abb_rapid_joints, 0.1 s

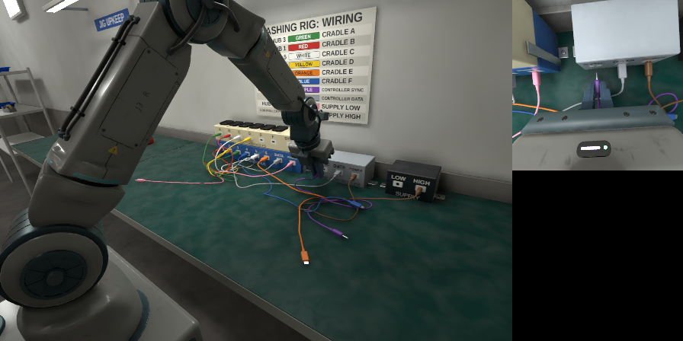R joints 17 34 13 99 -10 22 0, 676 -69 42, 43 0 -90, 1 -100 0, 9. Torso joints 461. Base. Camera 22 -413 382, 68 61 -40, 64 -77 -9
MoveAbsJ [17.4,34.5,13.3,99.3,-10.2,21.9,0.1], vmax, fine, tool0;
g_MoveTo 8.7;
Set_torso [461.0];
Set_base [0.0,0.0,0.0];

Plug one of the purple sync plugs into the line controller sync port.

MoveAbsJ [17.3,34.7,13.2,98.9,-10.2,22.1,0.2], vmax, fine, tool0;
g_MoveTo 4.2;
